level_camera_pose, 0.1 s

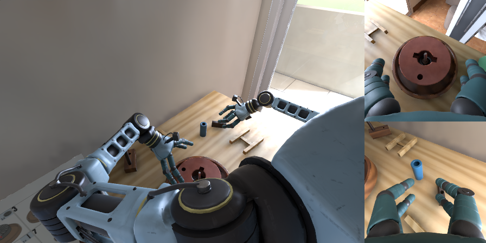R 182 634 696, -74 65 17, 23 0 97, 40, tips 19 -28 131, 19 28 131, -19 30 131, -19 -30 131. L -10 579 405, 69 71 -16, -23 0 -97, 112, tips 19 81 122, 19 -81 122, -19 -81 122, -19 81 122. Base. Camera 737, -2 68 73, 100 3 0
R545659424426565517523500597040t500500500i500500500m500500500r500500500 L497645351569571484477500403112t500500500i500500500m500500500r500500500 B500500500

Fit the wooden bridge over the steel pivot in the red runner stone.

R548662433426565517523500597032t500505500i500497500m500494500r500505500 Li500501500m500501500
